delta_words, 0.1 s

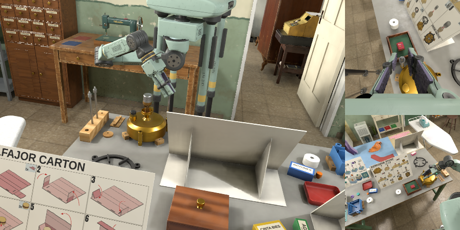R 23 488 1123, 59 74 -32, -47 0 -88, 26. Base. Camera 1485, 3 47 88, 100 -7 0

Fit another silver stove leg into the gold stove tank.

R left 1 up 1 away 1 tipaway 0 close 1
